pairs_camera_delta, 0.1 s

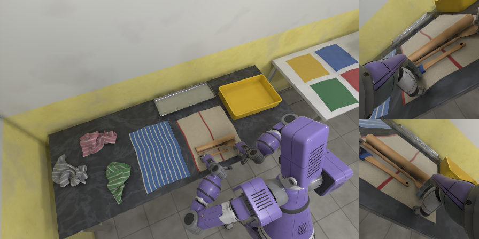R 396 224 1352, -1 46 89, -35 -83 43, 28, tips 15 26 124, 21 69 125, 4 70 125, -12 72 122. L 193 296 1311, -1 47 88, 39 82 -43, 30, tips 15 -24 125, 21 -69 125, 4 -69 125, -12 -69 122. Base. Camera 1308, 0 -49 -87

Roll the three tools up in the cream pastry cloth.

R: position x=+0 y=+0 z=+0 grip=+5 thumb thumb_x=+0 thumb_y=-4 thumb_z=+0 index index_x=+0 index_y=+2 index_z=+1 middle middle_x=+0 middle_y=+1 middle_z=+0 ring ring_x=+0 ring_y=+0 ring_z=+0 | L: position x=+0 y=+1 z=+1 grip=-1 thumb thumb_x=+0 thumb_y=+0 thumb_z=+0 index index_x=+0 index_y=+0 index_z=+0 middle middle_x=+0 middle_y=+0 middle_z=+1 | base forward=+0 left=+0 turn_left=+0.0
